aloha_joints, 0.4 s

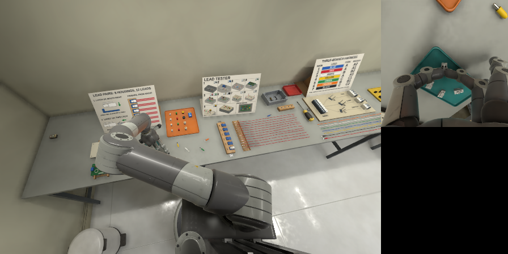R joints -76 78 -42 87 50 55 125, 450 409 27, -4 -5 -100, -68 -73 7, 0, tips 0 -13 158, 30 108 170, 0 10 160, -30 109 169. Torso joints 913. Base. Camera 9 158 987, 53 0 -85, 1 -100 0
[-1.329, 1.358, -0.738, 1.511, 0.878, 0.967, 2.185, 0.00, 0.000, -0.013, 0.158, 0.030, 0.108, 0.170, 0.000, 0.010, 0.160, -0.030, 0.109, 0.169, 0.913, 0.000, 0.000, 0.000]

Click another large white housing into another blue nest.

[-1.336, 1.335, -0.747, 1.527, 0.861, 0.980, 2.184, 0.00, 0.000, -0.006, 0.154, 0.030, 0.099, 0.174, 0.000, -0.002, 0.153, -0.030, 0.097, 0.175, 0.913, 0.000, 0.000, 0.000]
